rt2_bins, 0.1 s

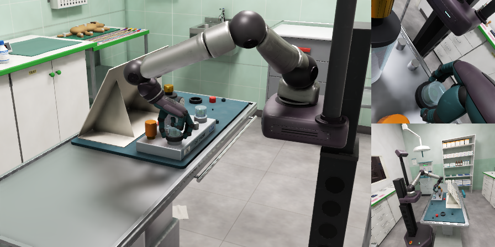R 401 261 85, 0 0 -100, -91 -41 0, 51, tips 14 13 124, 24 79 126, 6 79 126, -10 42 58, -21 41 53. Base. Camera -76 1448 635, 32 -87 -37, -94 -35 0

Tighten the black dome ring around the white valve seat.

0 128 128 128 128 128 129 160 127 126 128 128 129 128 128 129 128 128 128 128 128 128 128 128 128 128
